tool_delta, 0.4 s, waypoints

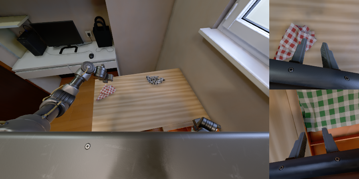R 484 754 112, 30 95 6, 19 0 -98, 36. L -230 650 505, 2 91 40, 100 1 -6, 33. Base. Head 0 58. Camera 844, 0 85 53, 100 0 0

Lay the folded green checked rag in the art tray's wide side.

R525494513501489500496 L500500500 B500500500
